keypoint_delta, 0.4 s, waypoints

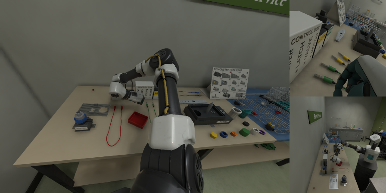R 3 463 557, 21 92 33, 96 -26 12, 0, tips 17 39 106, 19 51 107, 6 43 68, -10 41 61, -22 40 55. Base. Head -67 34. Camera 528, 6 59 80, 100 -9 0

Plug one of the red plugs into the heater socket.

R477477496474507484498505492t500488502i498515500m500500506r500500503l500500502 B500500501
